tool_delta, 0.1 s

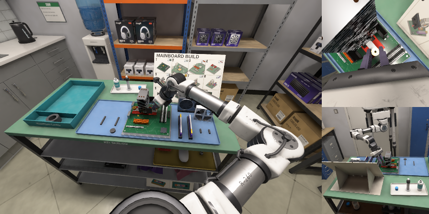R -29 468 511, -41 86 29, 57 0 82, 21. Base. Head -11 43. Camera 540, 0 68 73, 100 0 0

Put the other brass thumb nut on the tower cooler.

R498499505500500500498 B500500500
